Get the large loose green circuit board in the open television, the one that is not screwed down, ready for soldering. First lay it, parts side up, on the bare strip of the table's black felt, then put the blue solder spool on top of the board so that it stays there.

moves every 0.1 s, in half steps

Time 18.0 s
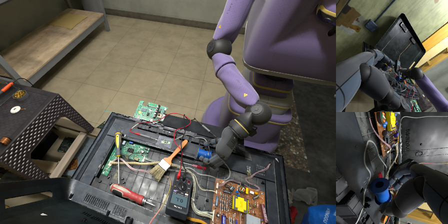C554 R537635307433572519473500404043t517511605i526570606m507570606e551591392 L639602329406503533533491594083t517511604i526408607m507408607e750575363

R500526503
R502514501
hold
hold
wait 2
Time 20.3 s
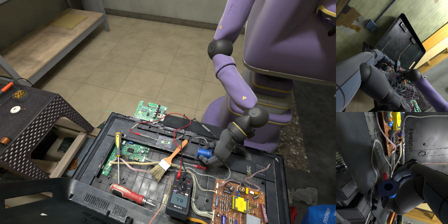C554 R537637306433572519473500404022t517521605i526559606m507559606e552591392 L639602329406503533533491594083t517511604i526408607m507408607e750575363

R502452501t505537483i500473487m500484494
R502446501
R500452503500502500500
R499464502
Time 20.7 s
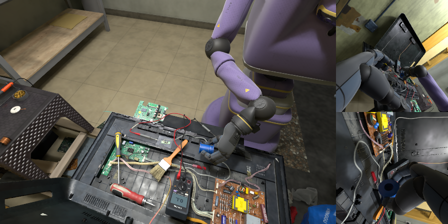C554 R537627307433572519473500404022t516521605i526559606m507559606e549590392 L639602329406503533533491594083t517511604i526408607m507408607e750575363

R500480500
hold
hold
hold
R491498511495504496500
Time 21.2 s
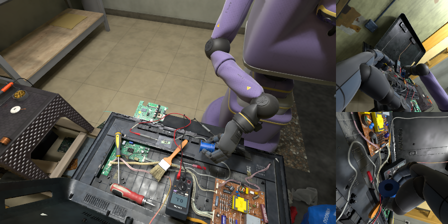C554 R537625306433572519472500404022t516521605i526559606m507559606e549590392 L639602329406503533533491594083t517511604i526408607m507408607e750575363

R483496520490508494500
R472496529484514491500
R464496535478518489500
R459498541475522486500
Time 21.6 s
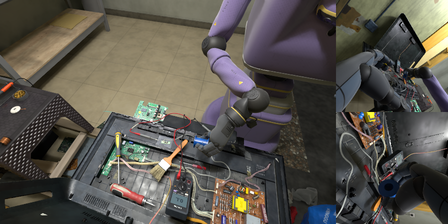C554 R532625312440578517463492408022t516521605i526559606m507559606e547591399 L639602329406503533533491594083t517511604i526408607m507408607e750575363

R455498546475524486500
R455496546475524486500
R456496544475522486500
R456498544473522485500e484500549
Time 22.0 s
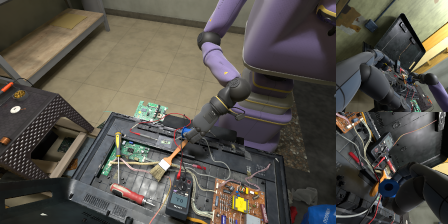C554 R523625321452587511446480418022t516521605i526559606m507559606e544592410 L639602329406503533533491594083t517511604i526408607m507408607e750575363

R455498546473522485500
R455496546475524486500
R456496544475524486500
R456498544475522486500
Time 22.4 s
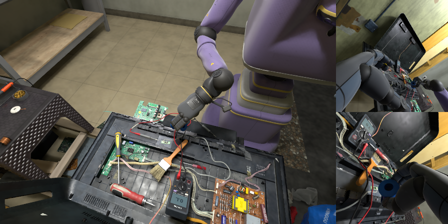C554 R513625330463593501430473434022t516521605i526559606m507559606e542592421 L638602329406503533533491594083t517511604i526408607m507408607e750575363

R458498546475522486500
R458498546473522485500
R458498546473524485500
R458498546475524486500e502494541
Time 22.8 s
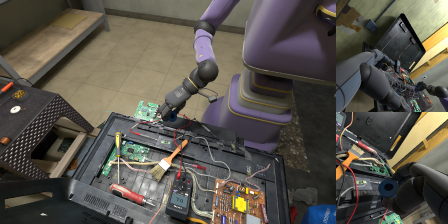C554 R504625339473595488417470453022t516521605i526559606m507559606e543591432 L638602329406503533533491594083t517511604i526408607m507408607e750575363

R458500546475522486500
R455500546475522486500
R458498546475524486500
R458498546473524485500
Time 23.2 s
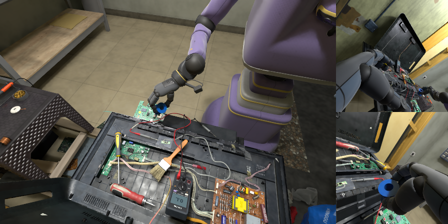C554 R496625347479595476408472471022t516521605i526559606m507559606e544590440 L638602329406503533533491594083t517511604i526408607m507408607e750575363

R458500546473522485500
R458500546475522486500
R458500546475524486500
R459504544475524486500e513498519
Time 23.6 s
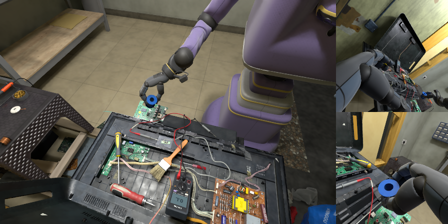C554 R486626358484590460402481495022t516521605i526559606m507559606e548590445 L638602329406503533533491594083t517511604i526408607m507408607e750575363

R462512544473524485500
R466526539473524485500
R471540533475522486500
R476556524476520488500
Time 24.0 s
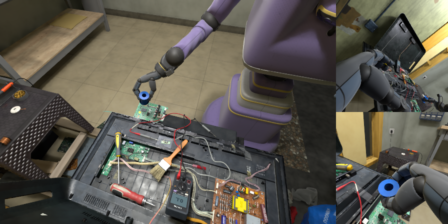C554 R478631366485583446401493515022t516521605i526559606m507559606e552591447 L638602329406503533533491594083t517511604i526408607m507408607e750575363

R483568520478520489500
R491562513482516490500
R498544509490510494500
R499520504494506498500
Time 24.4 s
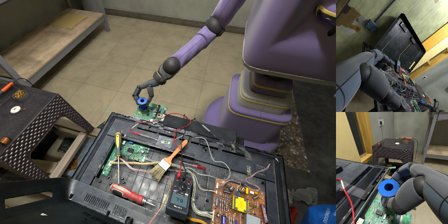C554 R476644368484576437404502527022t516521605i526559606m507559606e557594442 L638602329406503533533491594083t517511604i526408607m507408607e750575363

hold
hold
hold
R500508500501500498500
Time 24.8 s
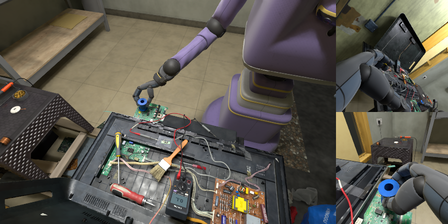C554 R476645368484575436404503528022t516521605i526559606m507559606e557594441 L638602329406503533533491594083t517511604i526408607m507408607e750575363

R497518500
R497520500
R500514500
R502508501
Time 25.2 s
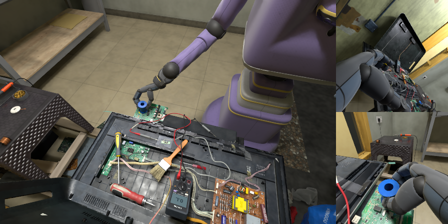C554 R475649368484576437404503528022t516521605i526559606m507559606e557595439 L638602329406503533533491594083t517511604i526408607m507408607e750575363

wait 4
Rt506537482
hold
hold
Rt503520494i500486495m500492498
Rt499500500i500499500m500499500
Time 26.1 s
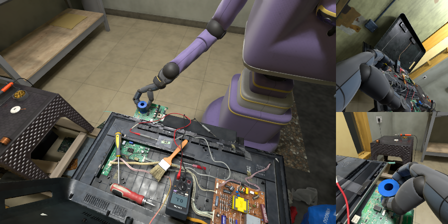C554 R475650368484576437404503528023t517521605i526559607m507559607e557595438 L638602329406503533533491594083t517511604i526408607m507408607e750575363

Rt500498500i500502500m500502500
R502500501t500496500i500504500m500504500
Rt500490500i500511500m500511500
Rt500489500i500513500m500512500
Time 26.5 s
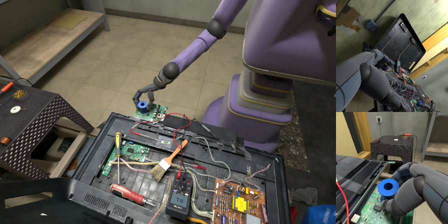C554 R475650368484576437404503528037t517514606i526566607m507566607e557595438 L638602329406503533533491594083t517511604i526408607m507408607e750575363

Rt500493500i500507500m500506500
Rt500498500i500501500
Rt500501500
hold
R501494511e491494516
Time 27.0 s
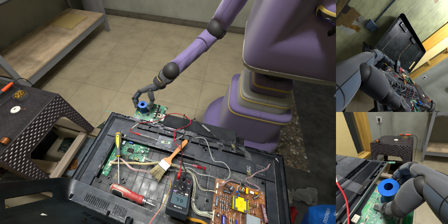C554 R476650368484576437404503528045t517510606i526570607m507570607e557595438 L638602329406503533533491594083t517511604i526408607m507408607e750575363

R505488528498500499500e495488533
R509474542e503484548
R511452549e506480561
R509432548e503474566
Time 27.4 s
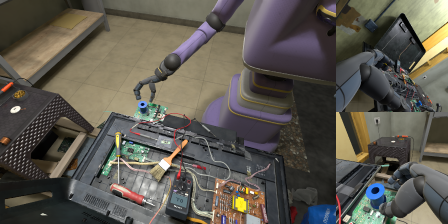C554 R477643377485576437404504528044t517510606i526570607m507570607e557592448 L638602329406503533533491594083t517511604i526408607m507408607e750575363

R510412538
R508404531
R506406526
R504422522
